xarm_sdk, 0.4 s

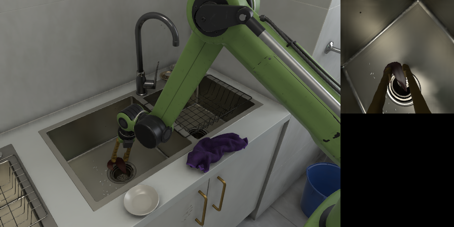R 816 201 21, 29 12 -95, -37 -90 -22, 31. Camera 91 552 865, 60 -51 -62, -64 -77 1
arm.set_servo_cartesian([816.0, 201.5, 21.5, -166.7, -12.6, -25.1])
arm.set_gripper_position(275)

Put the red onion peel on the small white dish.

arm.set_servo_cartesian([806.8, 204.4, 31.8, -170.6, -12.5, -23.7])
arm.set_gripper_position(271)
